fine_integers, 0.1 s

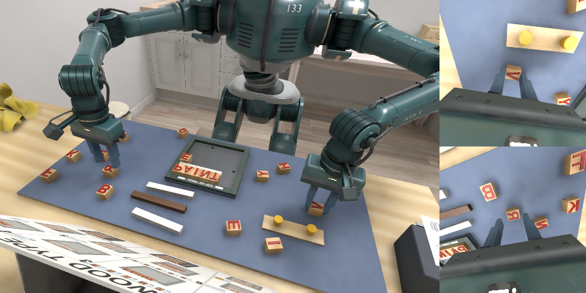R 541 -308 842, -1 -1 -100, -6 -100 1, 42. L 490 212 817, 0 0 -100, -13 -99 0, 29. Base. Camera 894 75 1248, -76 -20 -61, -29 96 5
54076,-30755,84210,31272,-997,-88,4208,49049,21172,81674,31342,-2120,-11,2920,0,0,0

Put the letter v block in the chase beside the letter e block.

54047,-30778,84226,31273,-997,-85,4208,49052,20849,83906,31355,-1846,7,2331,-15,24,1
